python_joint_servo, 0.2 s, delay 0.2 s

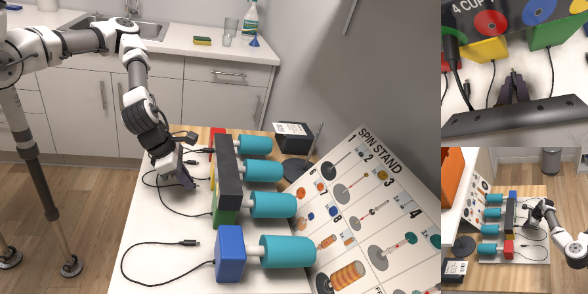R joints -70 91 106 137 134 74 94, 675 35 53, 52 9 -85, 17 -98 0, 11. Torso joints 604. Camera 756 -500 553, -2 82 -57, 99 11 13
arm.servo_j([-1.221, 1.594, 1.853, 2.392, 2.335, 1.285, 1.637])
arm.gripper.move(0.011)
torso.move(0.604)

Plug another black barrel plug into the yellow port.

arm.servo_j([-1.037, 1.639, 1.681, 2.368, 2.166, 1.429, 1.563])
arm.gripper.move(0.000)
torso.move(0.607)
